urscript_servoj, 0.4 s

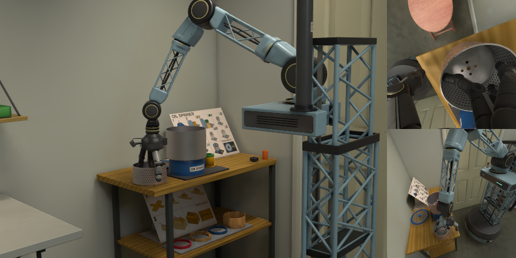R joints -7 55 16 103 -33 25 72, 675 216 53, 1 0 -100, 90 -43 1, 41, tips 0 -75 176, 30 105 171, 0 -10 164, -30 104 172. Torso joints 639. Camera -914 1640 569, 68 -72 -15, -73 -68 -2
servoj([-0.1220, 0.9670, 0.2817, 1.8008, -0.5709, 0.4419, 1.2575])
rq_move(186)
set_thumb([0.000, -0.075, 0.176])
set_index([0.030, 0.105, 0.171])
set_middle([0.000, -0.010, 0.164])
set_ring([-0.030, 0.104, 0.172])
set_torso([0.639])

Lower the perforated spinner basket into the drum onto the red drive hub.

servoj([-0.1170, 0.9693, 0.2866, 1.7984, -0.5689, 0.4466, 1.2522])
rq_move(216)
set_index([0.030, 0.104, 0.172])
set_middle([0.000, -0.019, 0.157])
set_ring([-0.030, 0.111, 0.167])
